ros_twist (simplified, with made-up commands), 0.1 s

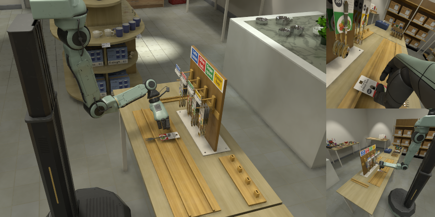R 524 61 82, 24 1 -97, 8 -100 1, 2, tips 22 41 129, 24 72 130, 8 53 90, -14 48 80. Base. Camera 227 -1398 1201, 15 82 -55, 99 -17 2

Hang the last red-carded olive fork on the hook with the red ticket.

twist: {linear: {x: -0.052, y: -0.040, z: -0.067}, angular: {x: -0.09, y: 0.69, z: 0.00}}
gripper: {position: 0.002}
thumb: {thumb_x: 0.000, thumb_y: 0.000, thumb_z: 0.000}
index: {index_x: 0.000, index_y: 0.000, index_z: 0.000}
middle: {middle_x: 0.000, middle_y: 0.000, middle_z: 0.000}
ring: {ring_x: 0.000, ring_y: 0.000, ring_z: 0.000}
cmd_vel: {linear: {x: 0.000, y: 0.000}, angular: {z: 0.00}}
